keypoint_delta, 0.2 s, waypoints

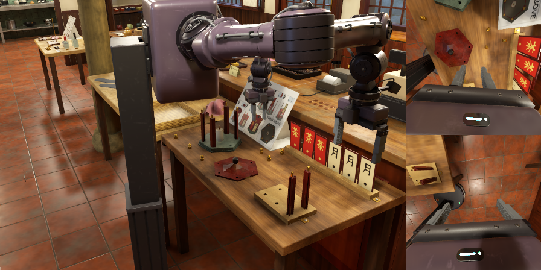R 363 428 834, 0 100 0, 45 0 -89, 110. L 216 597 1481, -1 100 0, 97 1 24, 36. Base. Camera 826, -1 41 91, 100 4 0

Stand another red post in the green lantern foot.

R500500499500500501500501501 L516502452501499501502500498 B500500500
